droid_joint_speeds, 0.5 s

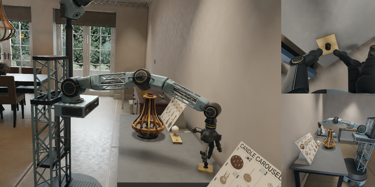R joints 6 75 -30 40 31 70 -83, 956 -258 85, 0 0 -100, 56 83 0, 33, tips 0 -29 175, 30 125 157, 0 27 178, -30 122 159. Torso joints 492. Base. Camera 655 -1475 674, -8 98 -20, 99 10 5

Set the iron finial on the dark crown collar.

[0.00, 0.02, 0.01, 0.00, 0.00, -0.02, 0.00, 0.78, 0.000, 0.000, 0.000, 0.000, 0.000, 0.000, 0.000, 0.000, 0.000, 0.000, 0.000, 0.000, 0.000, 0.000, 0.000, 0.000]
